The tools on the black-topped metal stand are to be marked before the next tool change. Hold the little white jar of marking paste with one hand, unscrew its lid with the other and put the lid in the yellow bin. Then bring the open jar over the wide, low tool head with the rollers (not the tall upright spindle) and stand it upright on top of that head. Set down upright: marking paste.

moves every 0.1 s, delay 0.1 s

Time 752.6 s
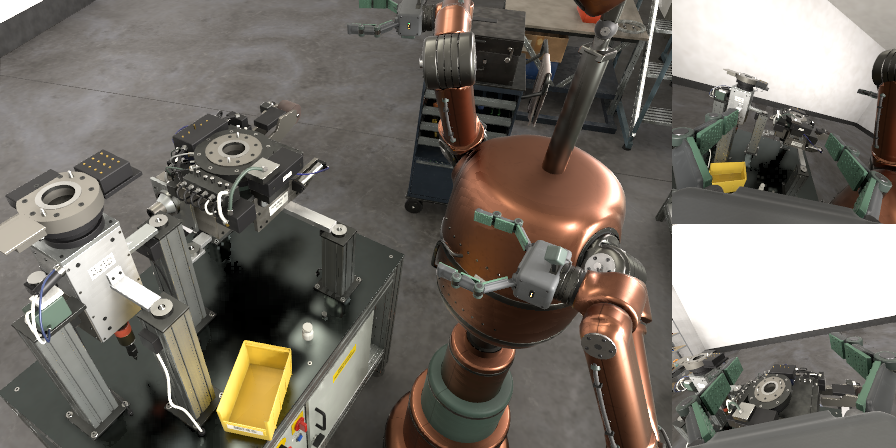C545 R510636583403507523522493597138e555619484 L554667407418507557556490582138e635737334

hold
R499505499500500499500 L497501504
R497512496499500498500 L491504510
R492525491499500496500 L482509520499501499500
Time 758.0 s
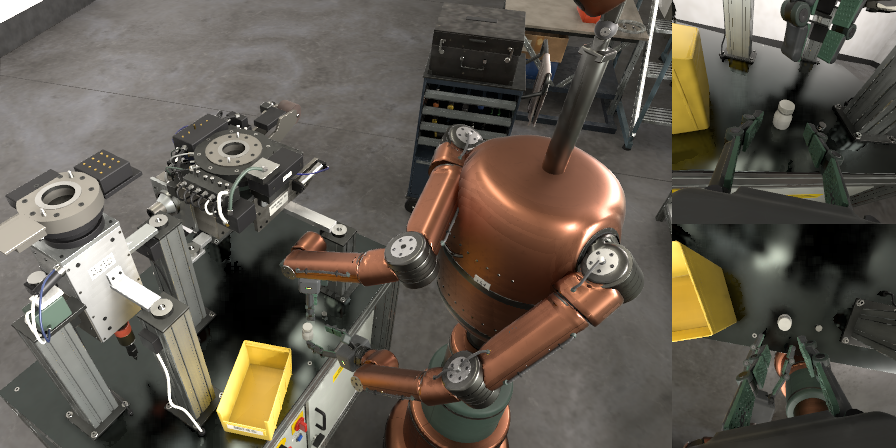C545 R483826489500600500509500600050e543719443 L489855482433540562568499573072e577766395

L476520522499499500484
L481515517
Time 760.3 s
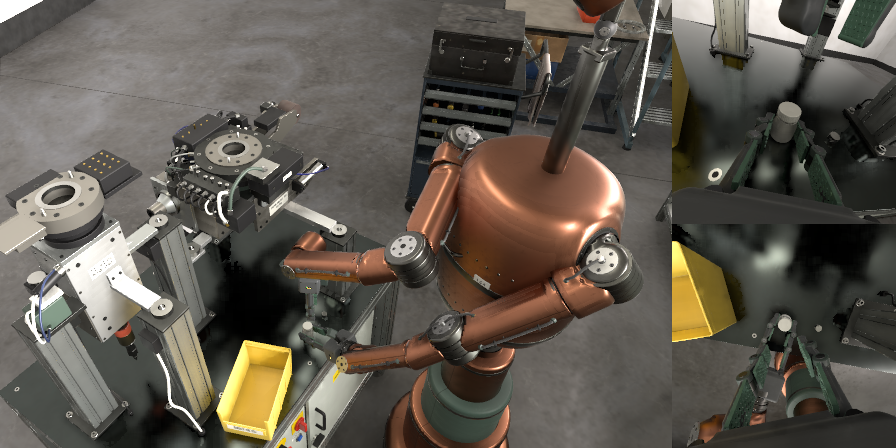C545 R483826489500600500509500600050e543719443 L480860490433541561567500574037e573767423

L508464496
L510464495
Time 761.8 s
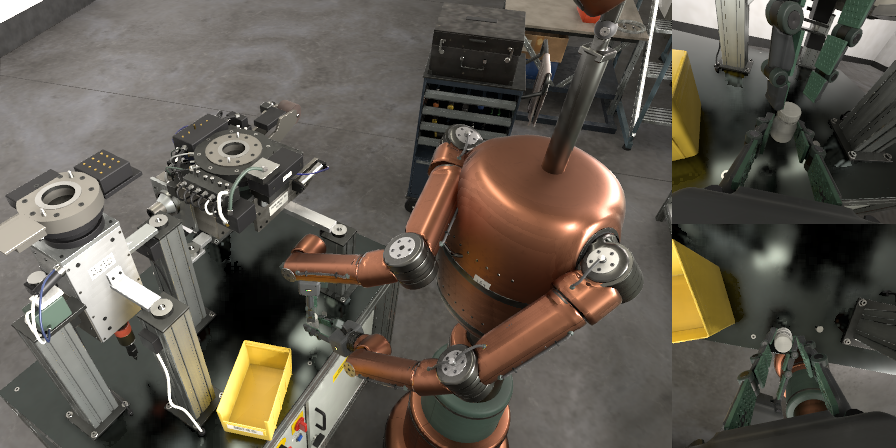C545 R483829489500600500509500600047e543720443 L484845488433541562568500574036e574763397

R501516500
R500509500
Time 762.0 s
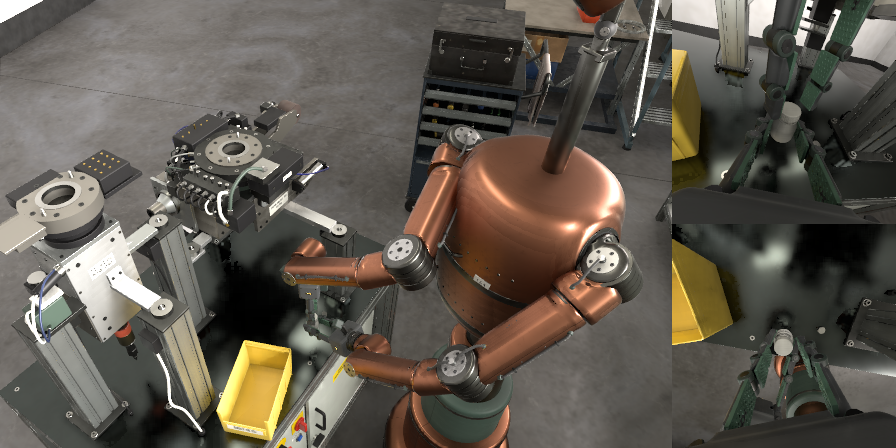C545 R483833489501600500509500600047e543722444 L484845488433541562568500574036e574763397

hold
hold
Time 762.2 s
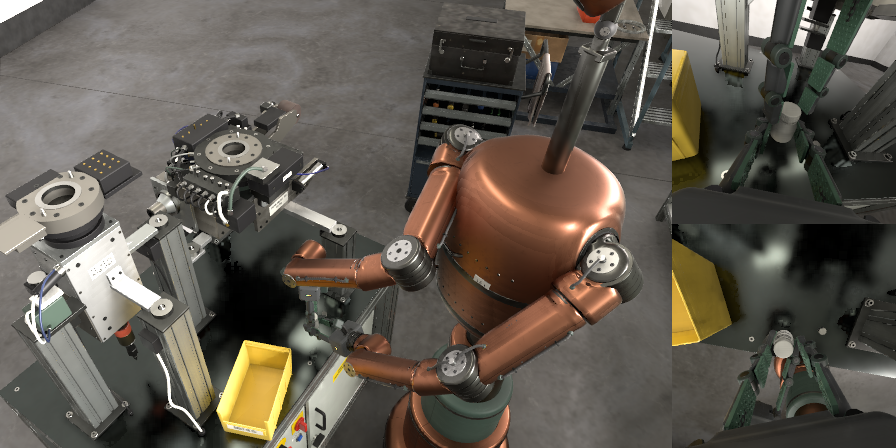C545 R483834489500600500509500600047e542724444 L484845488433541562568500574036e574763397

R501500500500500500460
R501500500500500500460
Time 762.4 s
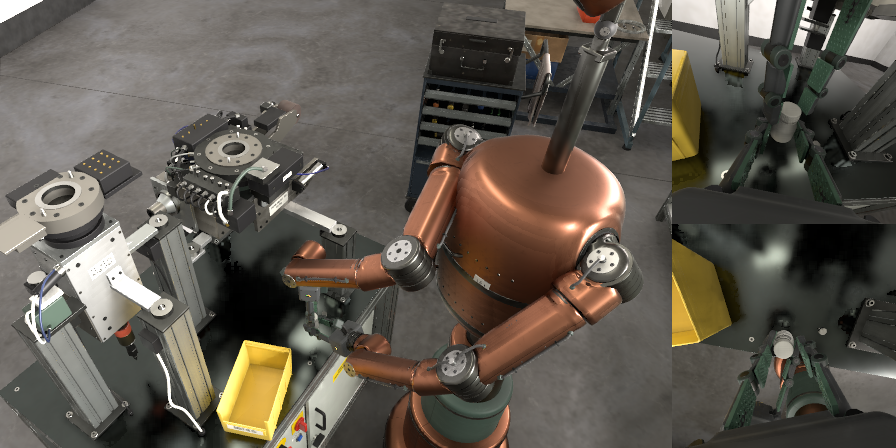C545 R483834489500600500509500600047e542724444 L484845488433541562568500574036e574763397

R501500500500500500460
R500500500500500500460
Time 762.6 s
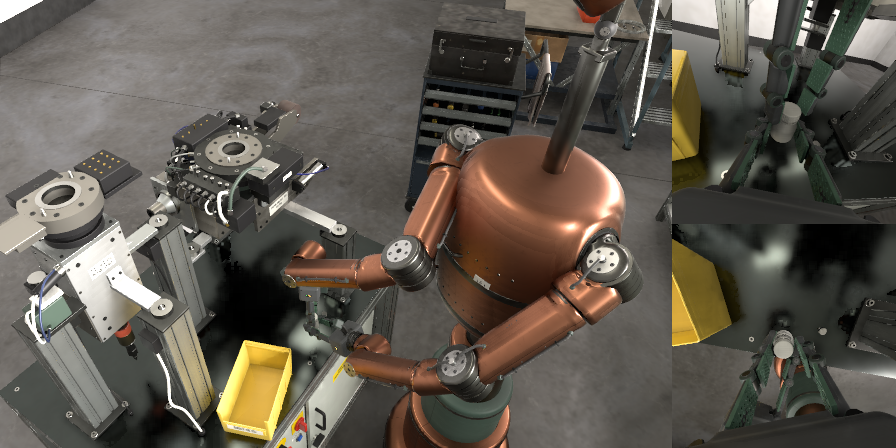C545 R483834489500600500509500600039e542724444 L484845488433541562568500574036e574763397

R500499500500500500465
hold
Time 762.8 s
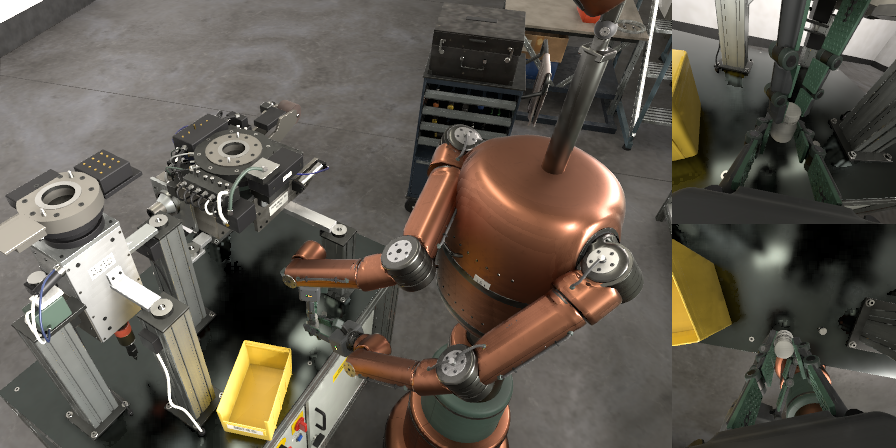C545 R483834489500600500509500600031e542724444 L484845488433541562568500574036e574763397

hold
hold
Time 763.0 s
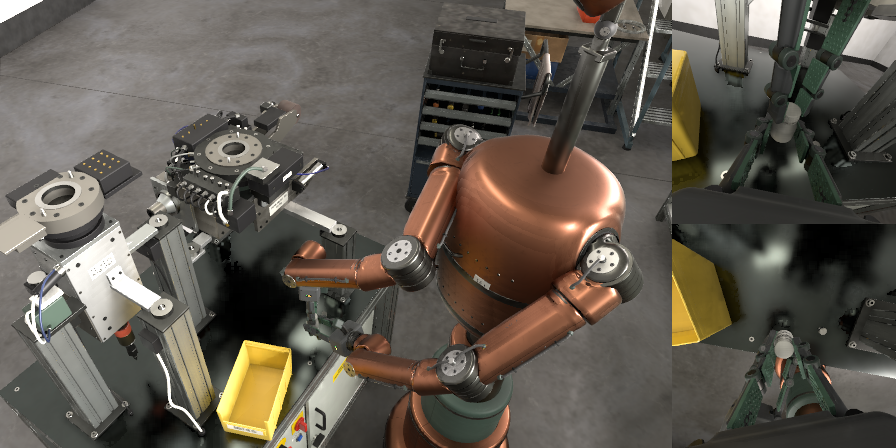C545 R483834489500600500509500600031e542724444 L484845488433541562568500574036e574763397

hold
hold
R500500501500487500500
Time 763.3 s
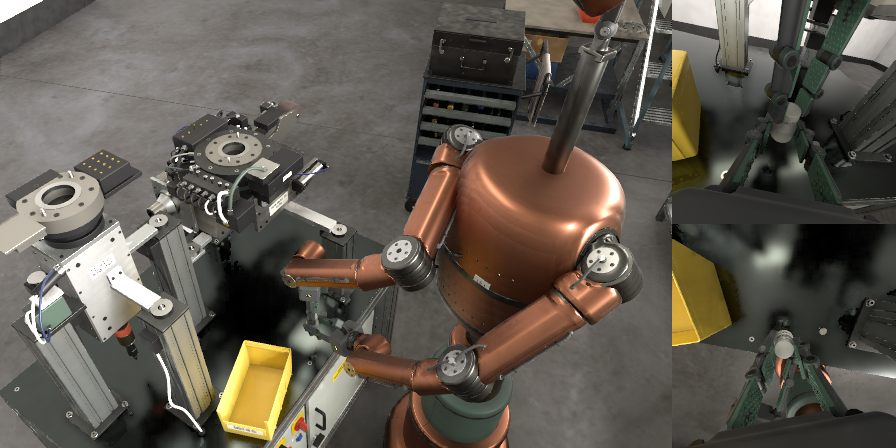C545 R483834489500600500509500600030e542724444 L484845488433541562568500574036e574763397

R500500501500472500500e501501500
R501499501500453500500e501501500
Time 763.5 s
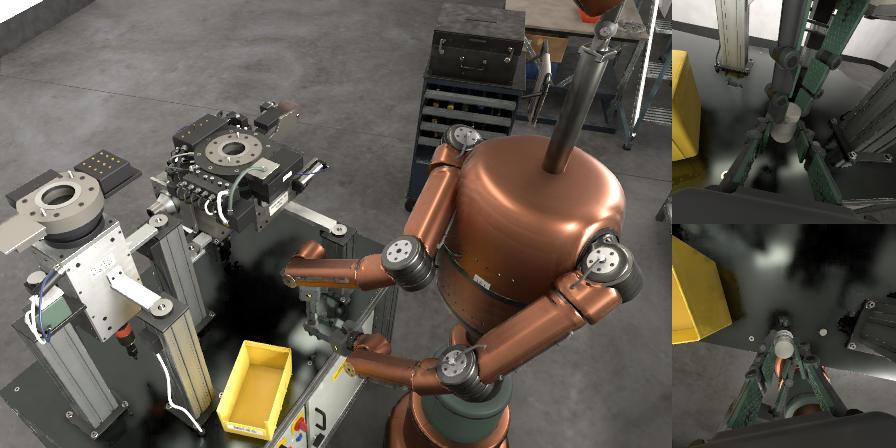C545 R483834489500600500507500600030e542724444 L484845488433541562568500574036e574763397

R501499500500441501500e501501500
R501499500500433501500e502500499
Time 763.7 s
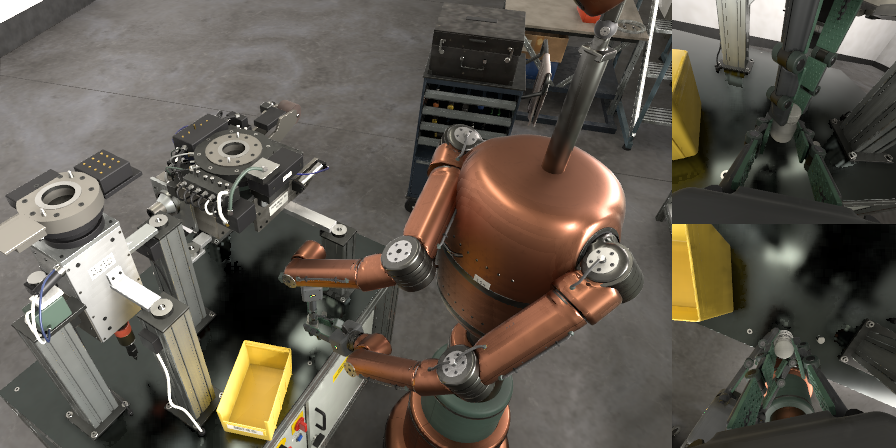C545 R483834489500600500476500597030e542724444 L484845488432541561567500574036e574763397

R500499500500431500500e500500500
R500498500500430500500e500499500 L500499500
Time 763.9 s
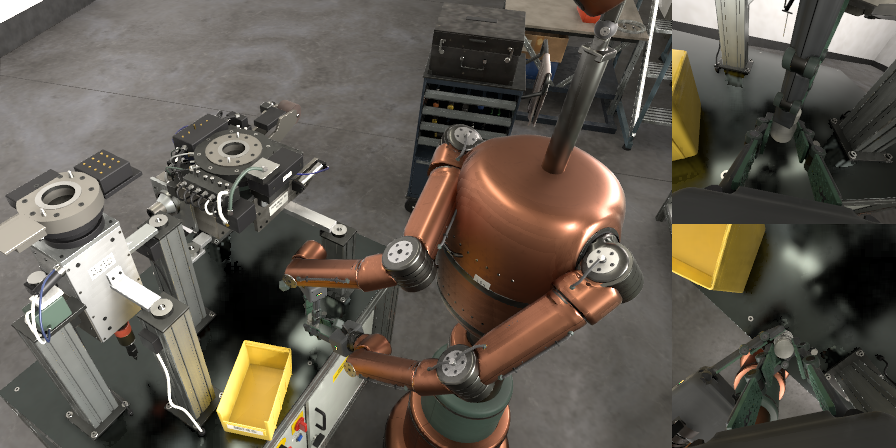C545 R483834489500600500449500586030e543724444 L484845488433541562568500574036e574763397

R500499501500430500500e499499500
R500499501500430500500e500500500
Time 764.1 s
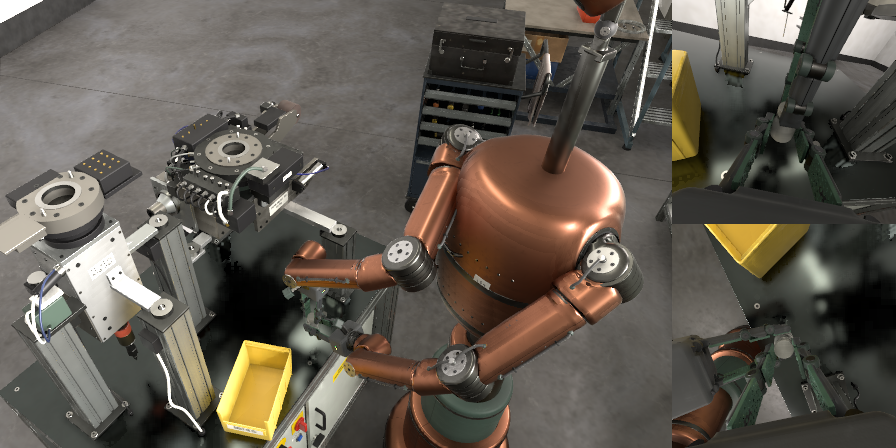C545 R483834489500600500420500560030e543724444 L484845488433541562568500574036e574763397

R500499501500430500500e500500500
R500499500500431500500e500500500
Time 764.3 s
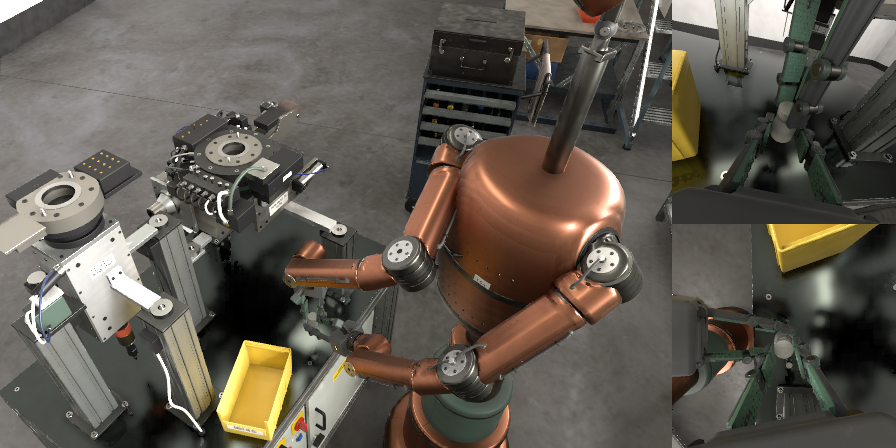C545 R483834489500600500401500513030e543724444 L484845488433541562568500574036e574763397

R500499500500430500500e500500500
R500499500499431500500e499499500
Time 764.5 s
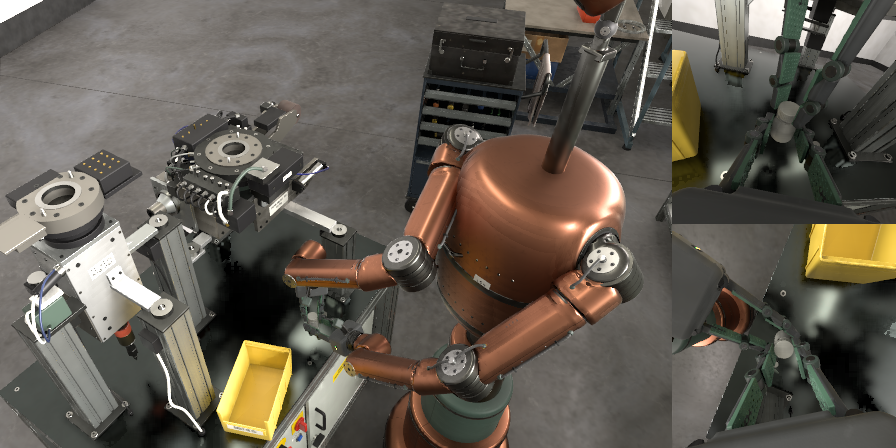C545 R483834489500600500403500474030e543724444 L484845488433541562568500574036e574763397

R500499500499430500500e500500500
R500499500500430500500e499499500
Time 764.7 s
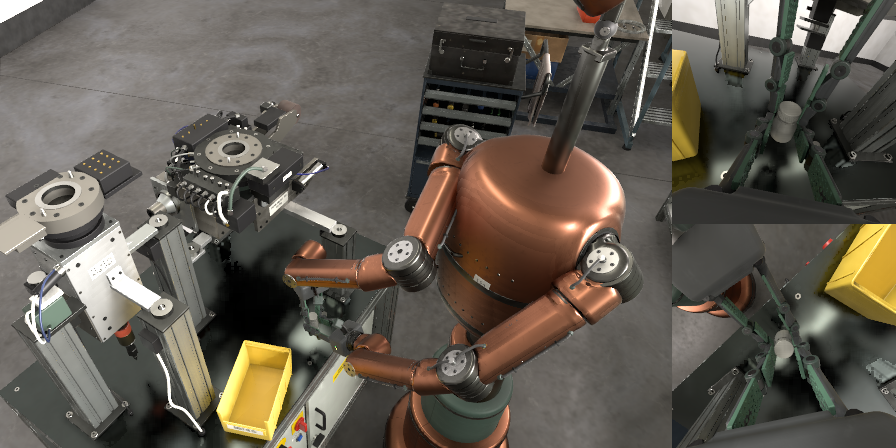C545 R483834489500600500421500438030e543724444 L484845488433541562568500574036e574763397

R500499500500430500500e500499500
R500499500500430500500e500500500
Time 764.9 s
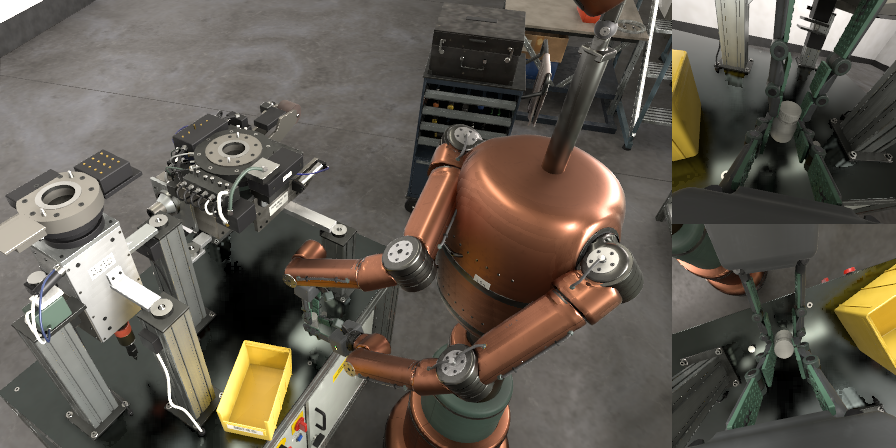C545 R483834489500600500443500418030e543724444 L484845488433541562568500574036e574763397

R500499501500431500500e500500500
R500499500499430500500e499499500
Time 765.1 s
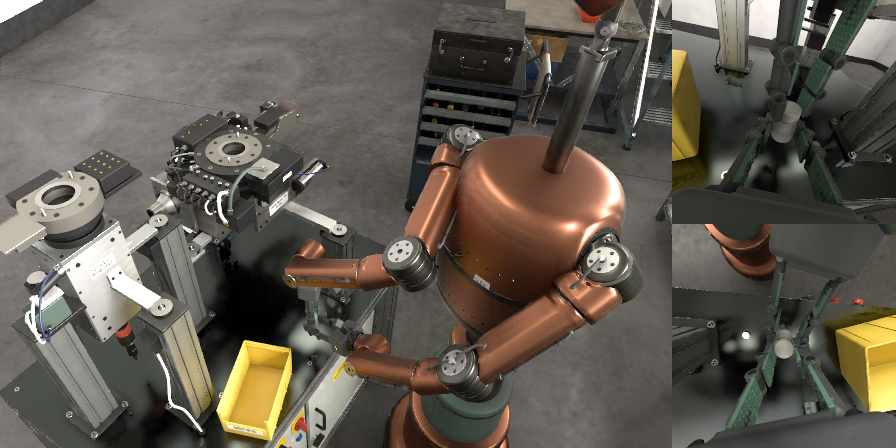C545 R483834489500600500490500400030e543724444 L484845488433541562568500574036e574763397

R500499500499430500500e499499500
R500499500500430500500e500499500
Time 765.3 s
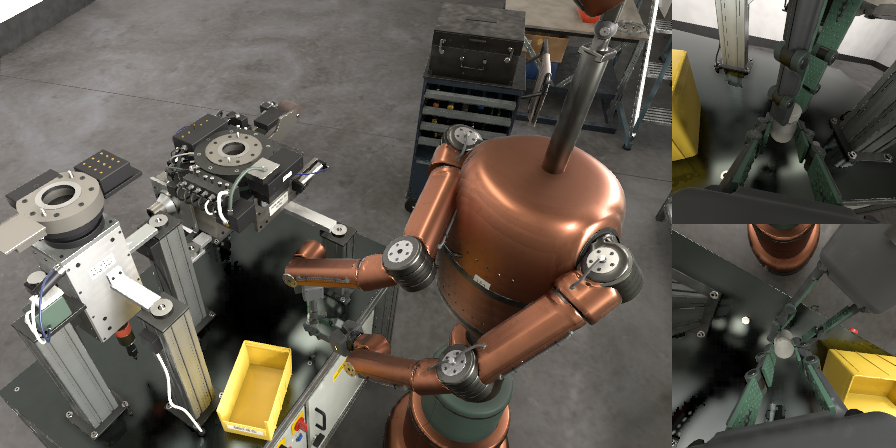C545 R483834489500600500530500404030e543724444 L484845488433541562568500574036e574763397

R500499500500430500500e500500500
R500499500500431500500e500500500
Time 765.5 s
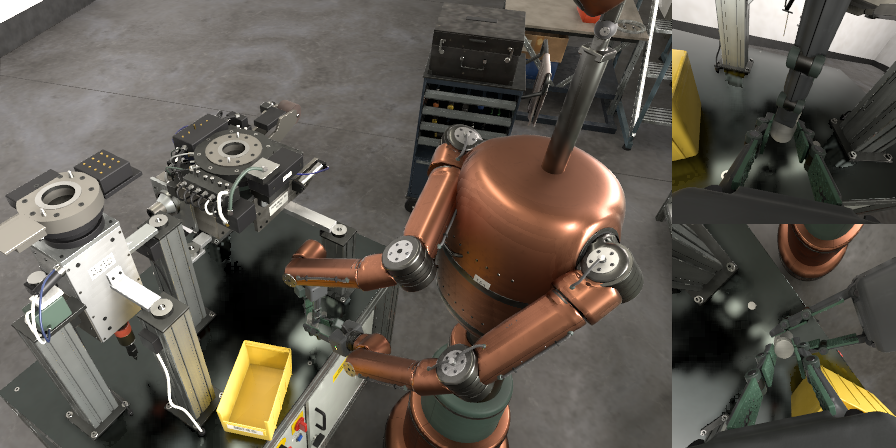C545 R483834489500600500565500424030e543724444 L484845488433541562568500574036e574763397

R500499500500431500500e500500500
R500499500500431500500e500500500
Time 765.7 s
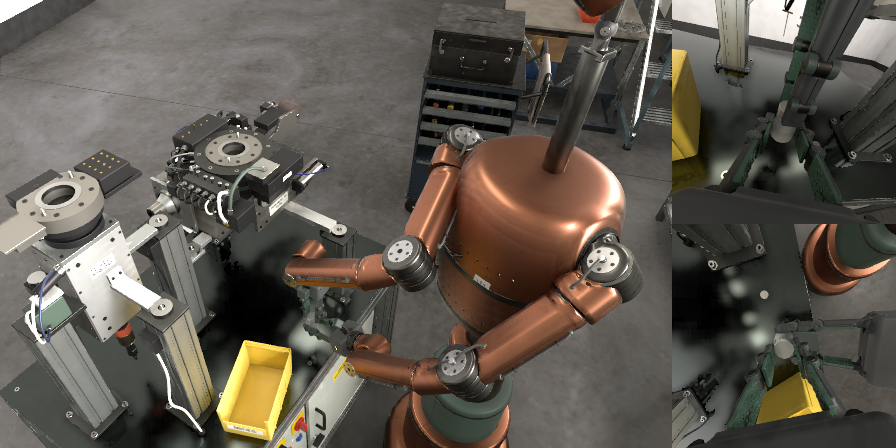C545 R483834489500600500584500446030e543724444 L484845488433541562568500574036e574763397

R500499500500432500500e500499500
R500499500500439500500
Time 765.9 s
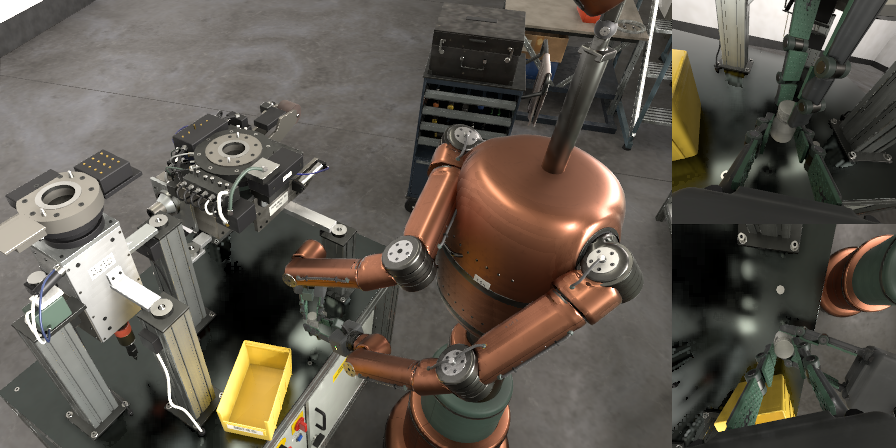C545 R483834489500600500600500493030e543724444 L484845488433541562568500574036e574763397

R500498500500450500500e500500500
R501496500500468500500
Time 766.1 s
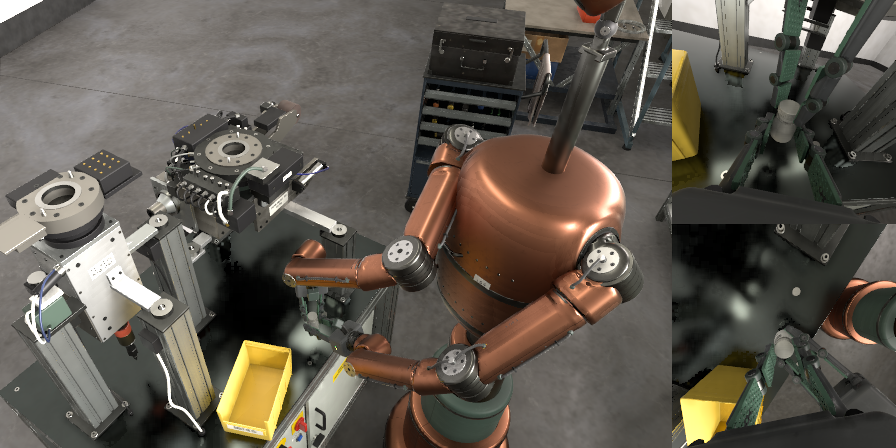C545 R483833489500600500596500528030e543724444 L484845488433541562568500574036e574763397

R501493500
R501489500500494500500
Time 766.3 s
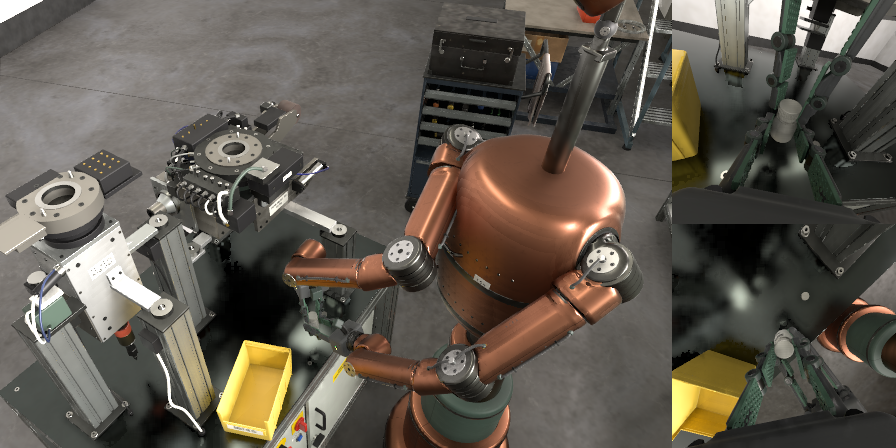C545 R483833489500600500589500545030e543724444 L484845488433541562568500574036e574763397

R501487500e499490498
R500488500
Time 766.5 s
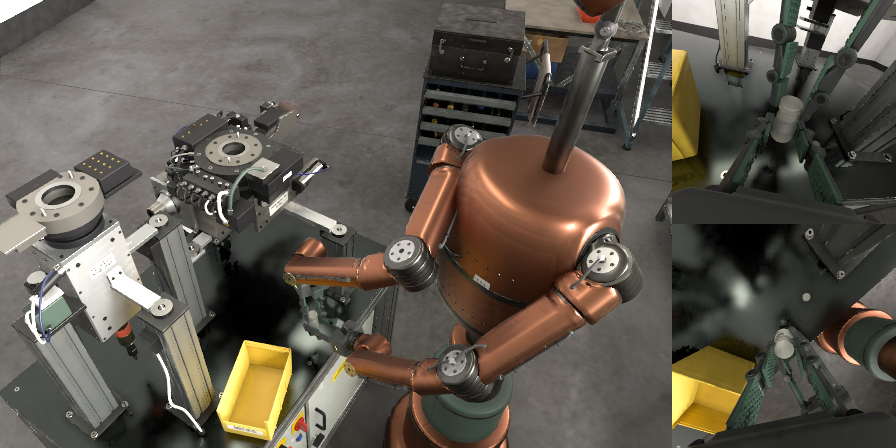C545 R483831489500600500588500548030e543723444 L484845488433541562568500574036e574763397

R500491500
hold
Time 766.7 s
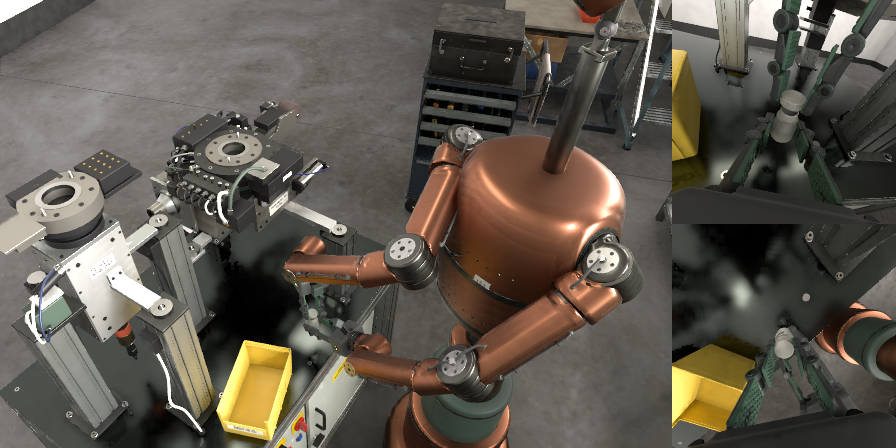C545 R483829489500600500588500548030e543721443 L484845488433541562568500574036e574763397

hold
hold
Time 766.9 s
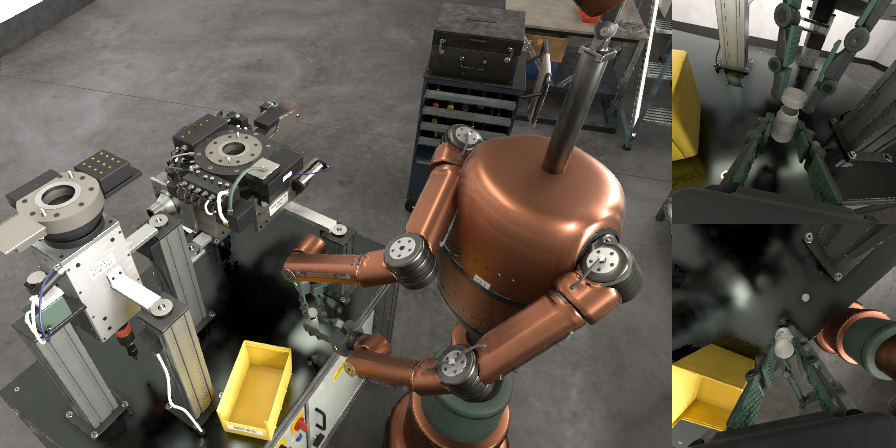C545 R483828489500600500588500548030e543720443 L484845488433541562568500574036e574763397

R498493497
R494486493
R484481482498501502500
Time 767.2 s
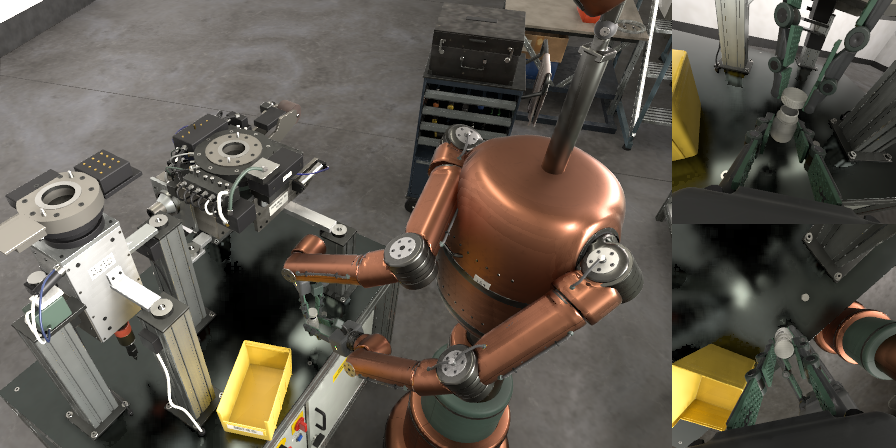C545 R483828489500600500588500548030e543720443 L484845488433541562568500574036e574763397

R475482470496501503500e497487499
R465488459494501504500e494490501
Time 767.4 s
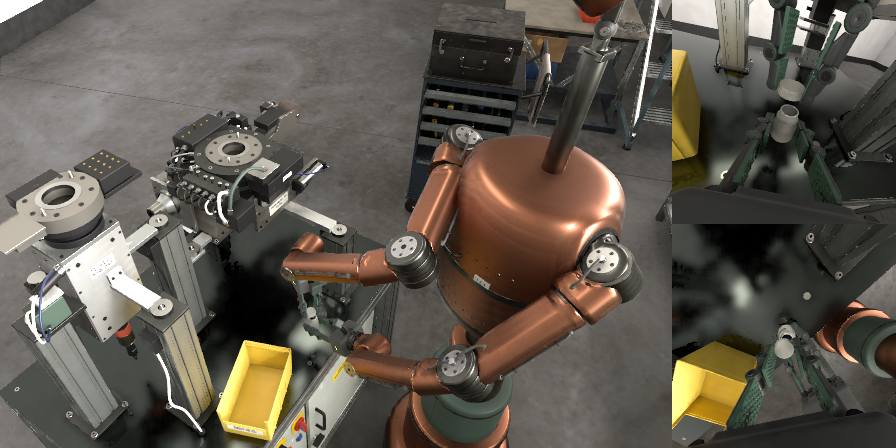C545 R481825487500600500588500548030e544719443 L484845488433541562568500574036e574763397

R459492452493502505500e491493503
R456496448493502505500e488496505
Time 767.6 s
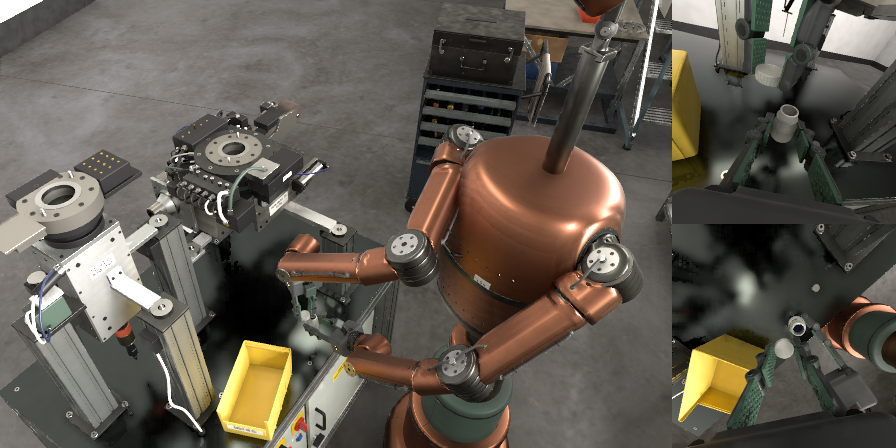C545 R476822481498600497588503547030e543717443 L484845488433541562568500574036e574763397

R456498447493502506500e487498506
R456499447492502506500e484500508
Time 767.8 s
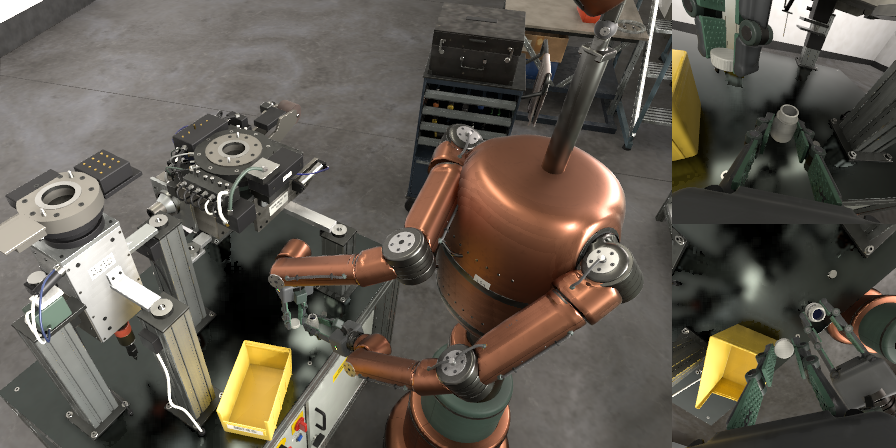C545 R470822474496600494589506546030e541716443 L484845488433541562568500574036e574763397

R456502448492502506500e485503509
R458512450492502506500e480511513
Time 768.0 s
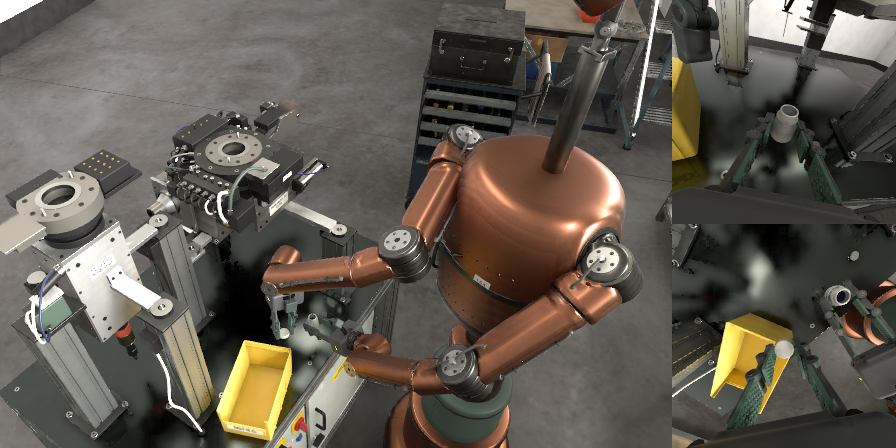C545 R461822463493599490589511545030e539716444 L484845488433541562568500574036e574763397

R461525455493501506500e480519516
R470542464493501505500e479529520
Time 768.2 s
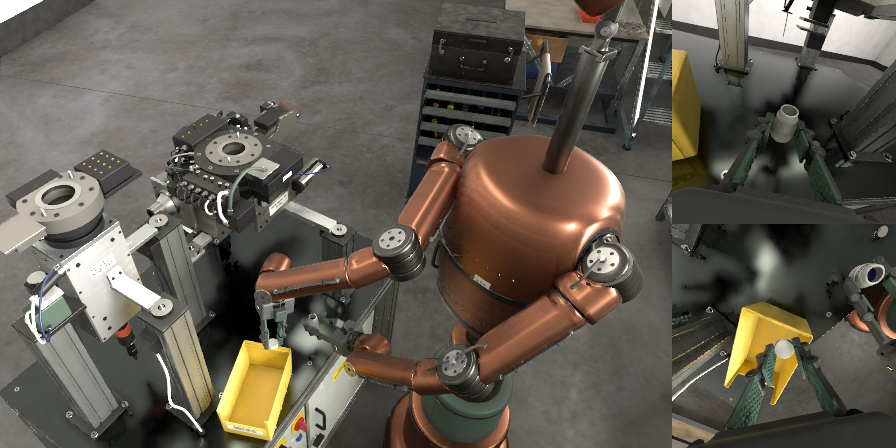C545 R454823455490598486589516543030e535717446 L484845488433541562568500574036e574763397

R479554475494501505500e482537522
R487563484e484543525
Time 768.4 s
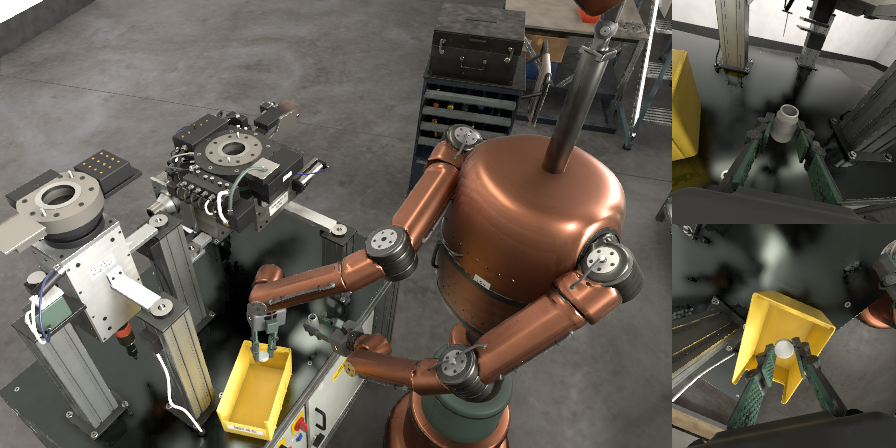C545 R448828448487598482589519542030e532721450 L484845488433541562568500574036e574763397

R491564490e485545529
R495559492e487543529
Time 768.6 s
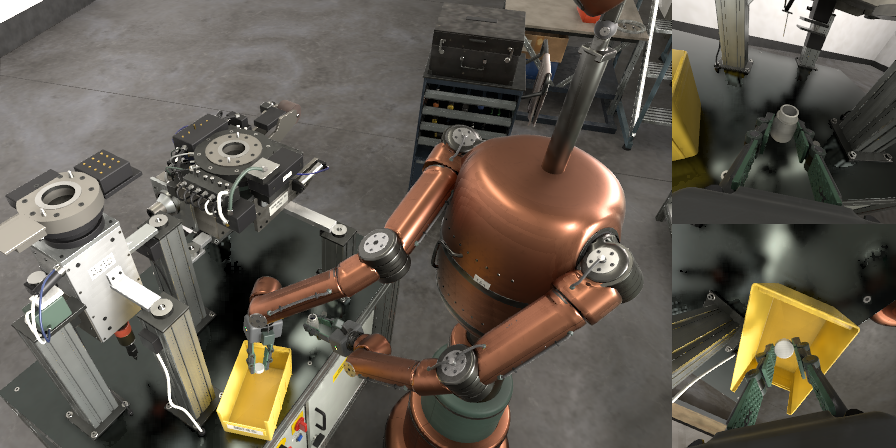C545 R445838444486597480589522541030e528728454 L484845488433541562568500574036e574763397

R496550495e489538529
R497538496e491530524
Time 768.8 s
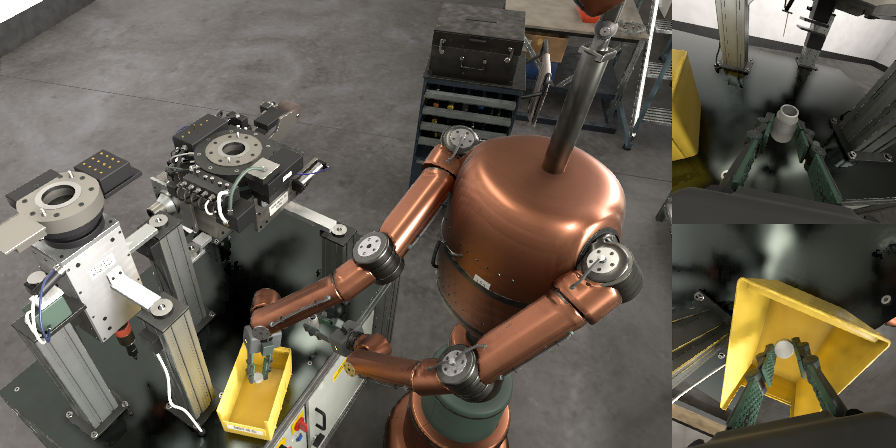C545 R444849443485597479589522541030e526736459 L484845488433541562568500574036e574763397

R498527498500500501517
R499515499
